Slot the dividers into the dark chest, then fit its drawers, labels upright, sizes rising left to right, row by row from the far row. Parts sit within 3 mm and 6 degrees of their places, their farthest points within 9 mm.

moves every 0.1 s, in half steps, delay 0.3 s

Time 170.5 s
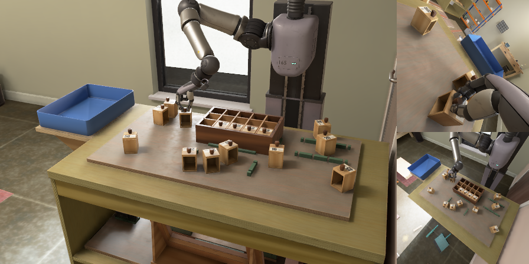C527 R481660605500600500403500523007t512530605i520549605m505548605r492534554e487577661

R502484500r500500498
R502464500r500500498
R502438500e506490532
R504412498500502500500r500500498e508484538
R506390494500504500500e514476533
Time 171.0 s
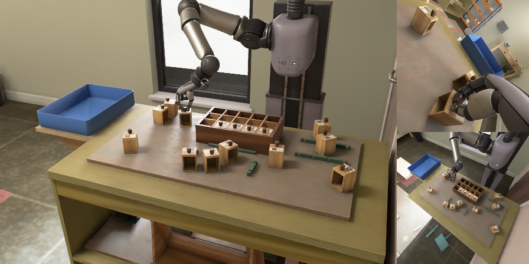C527 R481658605500600500403500523006t512530605i520549605m506548605r492534551e488576662

R517388477500510500500
R533400450500518500500r500501498
R552428423500528500500
R564458400500536500500
R572484392500538500500
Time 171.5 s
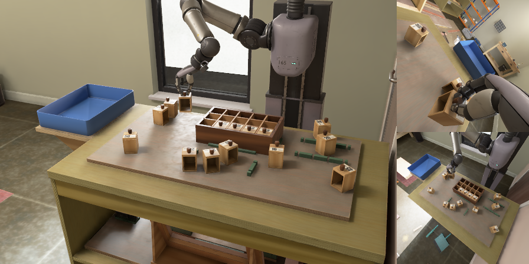C527 R483639602500600500404500528006t512530605i520549605m506548605r492535549e491570665

R574498392500538500500e554482353
R569512402500534500500e549502369
R557526419500530500500
R541536442498522500500
R524538467
